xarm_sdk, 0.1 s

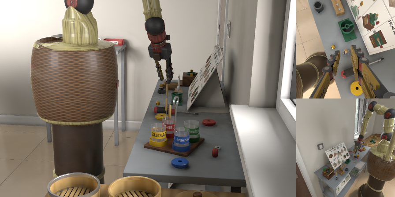R 423 7 158, 17 42 -89, 93 -36 1, 28. Camera 472 -1832 603, -7 96 -29, 100 7 1
arm.set_servo_cartesian([422.9, 6.8, 157.6, 179.7, -26.5, 69.1])
arm.set_gripper_position(182)

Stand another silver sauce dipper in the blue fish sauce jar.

arm.set_servo_cartesian([421.8, 11.9, 156.9, 179.9, -27.0, 69.9])
